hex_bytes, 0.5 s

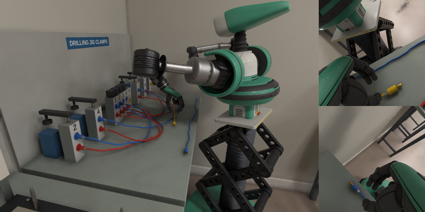R 268 303 1329, -26 96 6, 97 26 1, 25, tips 15 27 124, 23 66 125, 6 67 125, -10 40 66, -21 39 59. L 81 383 945, 2 99 -11, -98 4 18, 25, tips 15 -27 124, 23 -67 125, 7 -66 125, -10 -40 66, -21 -39 59. Base. Camera 1310, 0 35 94, 100 0 0

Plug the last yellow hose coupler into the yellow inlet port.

800800800800800800BE180080080080080080080080080080080080080080080086A844AE07F77EC76ABDC800800800800800800800800800800800800800800800800800800
